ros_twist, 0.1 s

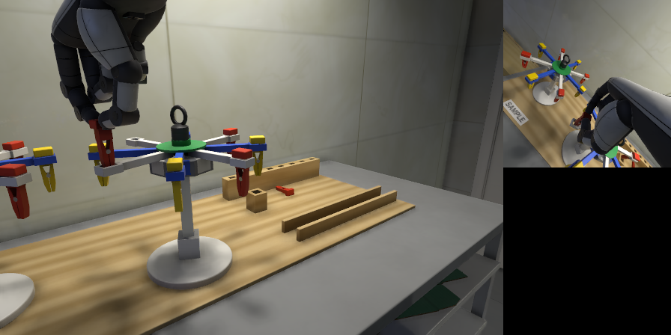R 495 453 265, 4 1 -100, 84 54 4, 3, tips 25 50 154, 27 83 156, 9 64 89, -14 62 79, -31 60 72. Base. Camera 64 407 329, 91 -31 -29, -33 -94 -2

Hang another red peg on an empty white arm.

twist: {linear: {x: 0.000, y: -0.002, z: -0.097}, angular: {x: 0.00, y: 0.00, z: 0.00}}
gripper: {position: 0.000}
thumb: {thumb_x: 0.000, thumb_y: 0.000, thumb_z: 0.000}
index: {index_x: 0.000, index_y: 0.000, index_z: 0.000}
middle: {middle_x: 0.000, middle_y: 0.000, middle_z: 0.000}
ring: {ring_x: 0.000, ring_y: 0.000, ring_z: 0.000}
little: {little_x: 0.000, little_y: 0.000, little_z: 0.000}
cmd_vel: {linear: {x: 0.000, y: 0.000}, angular: {z: 0.00}}
